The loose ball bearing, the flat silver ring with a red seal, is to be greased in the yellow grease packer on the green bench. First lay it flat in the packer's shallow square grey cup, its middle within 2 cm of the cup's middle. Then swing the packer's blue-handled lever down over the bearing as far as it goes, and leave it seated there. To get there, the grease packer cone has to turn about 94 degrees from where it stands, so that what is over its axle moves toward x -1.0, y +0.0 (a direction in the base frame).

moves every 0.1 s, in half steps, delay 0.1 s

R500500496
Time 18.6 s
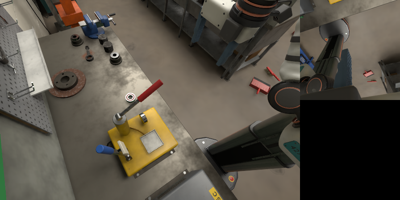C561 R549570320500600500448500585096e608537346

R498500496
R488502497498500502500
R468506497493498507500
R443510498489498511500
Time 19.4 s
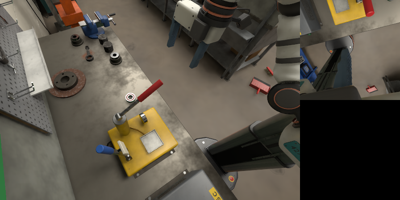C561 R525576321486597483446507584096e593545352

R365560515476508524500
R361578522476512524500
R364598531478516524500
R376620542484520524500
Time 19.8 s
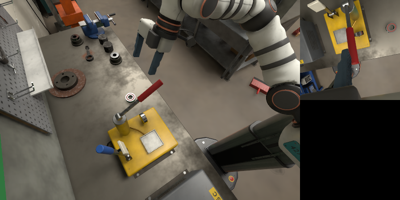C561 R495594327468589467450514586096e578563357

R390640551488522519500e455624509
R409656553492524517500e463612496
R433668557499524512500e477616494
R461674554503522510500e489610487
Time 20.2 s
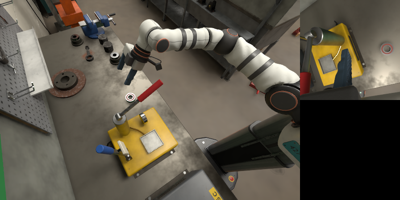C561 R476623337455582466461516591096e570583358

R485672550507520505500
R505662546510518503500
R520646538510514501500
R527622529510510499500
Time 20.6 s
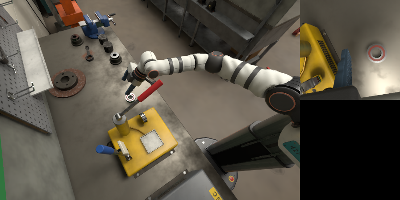C561 R474664349448582477474510596096e571609354

R528596521508508499500
R525568512506506499500
R517536504
R508512501
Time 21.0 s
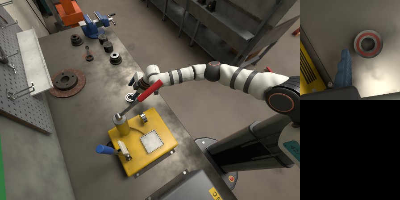C561 R478680352448584482477507597096e573617352

R504500500502500500500
hold
hold
hold
hold
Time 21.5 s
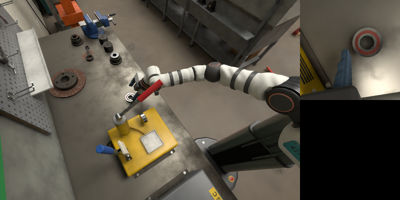C561 R479680352448584483477506597096e573617352

R504496498
R504496496
hold
R504498498
R504498498
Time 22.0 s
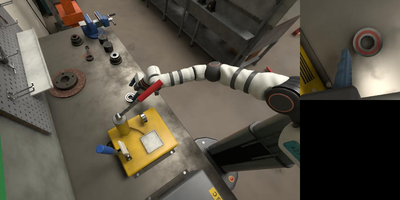C561 R479680352448584483477506597096e574617352

hold
R500504498502502502486
R496516496504504504500
R490526497507504505500
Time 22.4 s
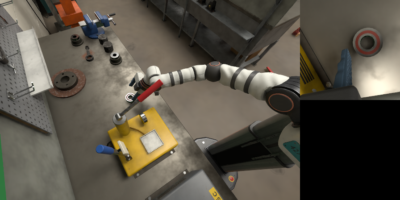C561 R479680352448584484478505597096e574617352

R485530495507504507500
R483526496507504507500
R486520499
R492514501500500500500
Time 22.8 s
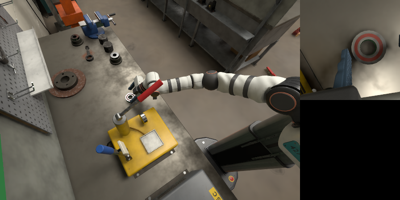C561 R475687352443582489481499598082e571625343

R498506498
R502500498
hold
hold
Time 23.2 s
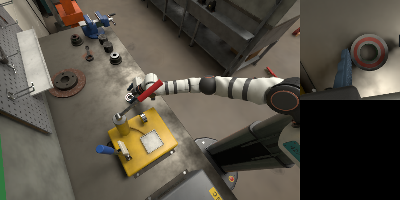C561 R474689352444582489480500598082e569626341

hold
R502498498500500500460
R502498498500500500460
R504498498500500500460
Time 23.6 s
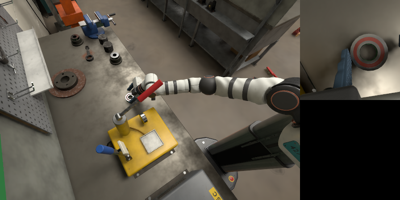C561 R474689352444582489480500598082e569626341

R504498498500500500460
R504498498500500500460
R502498498500500500490
R502486500500500500490
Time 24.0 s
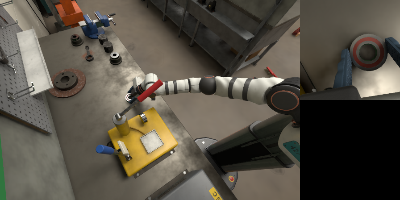C561 R474689352444582489480500598061e569626341

R502468500500500500490
R508454497504506498500
R517446488508516495500
R524450480508522495500
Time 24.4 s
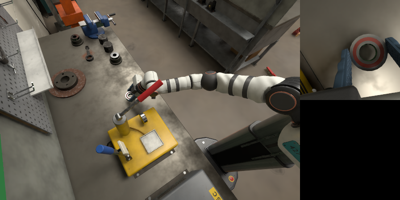C561 R475681351445584495487498599061e573623347

R527458473510526495500
R535464466512532497500
R546466457514536501500
R557464450513536507500
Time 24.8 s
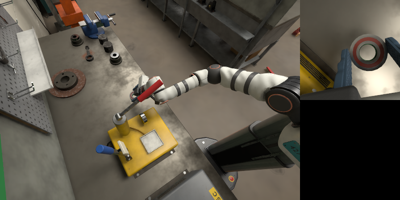C561 R483672344448584516512488599061e577621352

R567458445511534511500
R573454441509530509500
R570450437505524508500
R561452430499516506500
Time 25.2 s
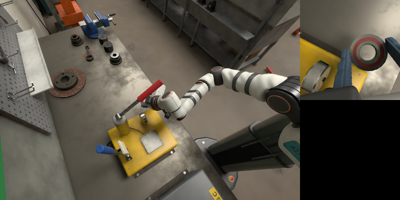C561 R498662331448578534535484592061e582627350

R550458421492508505500
R536464414488498505500
R523472409486490503500
R513478404486486501500
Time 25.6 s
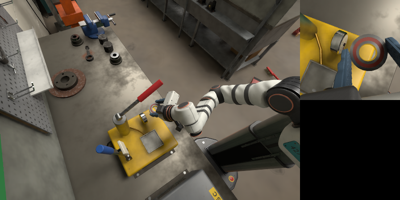C561 R506655316445578530537491592061e585640337

R506484401488482501500
R500492398490480501500
R496498394492478497500
R491516406496480496500
